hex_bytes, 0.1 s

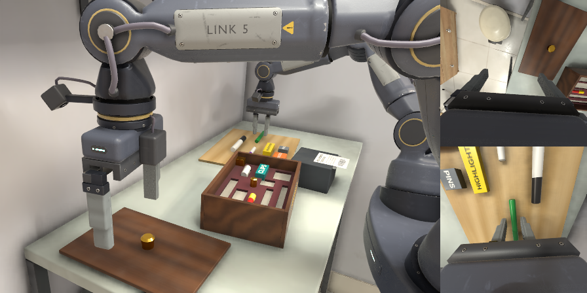R 168 376 1177, 0 100 0, -94 0 34, 29. L -105 239 380, 0 100 0, 26 0 96, 110. Base. Camera 416, 2 35 94, 100 -5 0

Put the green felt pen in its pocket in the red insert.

8037FF83B800800800E57800800800800800800000800800800
